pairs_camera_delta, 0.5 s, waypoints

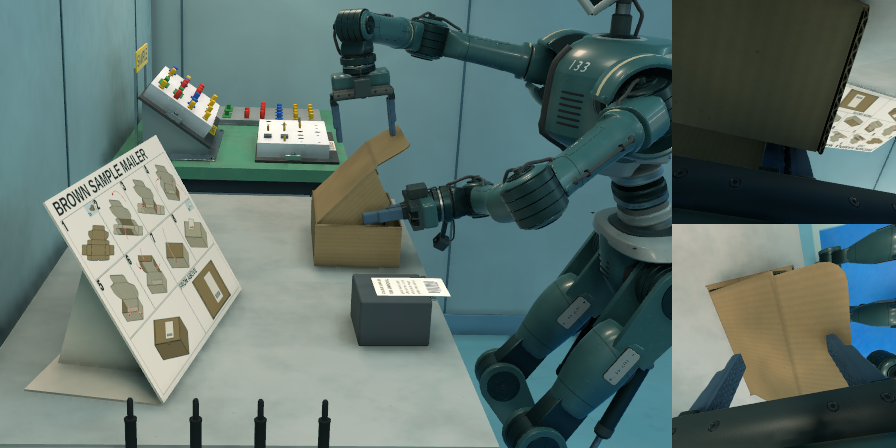R 59 -179 1831, 11 94 31, 99 -12 2, 93. L 61 -14 1731, -99 16 -3, 8 32 -95, 3. Base. Camera 1398, 4 -95 -30

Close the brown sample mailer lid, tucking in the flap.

R: position x=+6 y=+47 z=+15 rotation rx=-0.2 ry=-1.5 rz=+5.5 grip=-26 | L: position x=+0 y=-2 z=+0 rotation rx=+0.5 ry=-0.3 rz=+0.3 grip=-3 | base forward=+0 left=+0 turn_left=+0.0
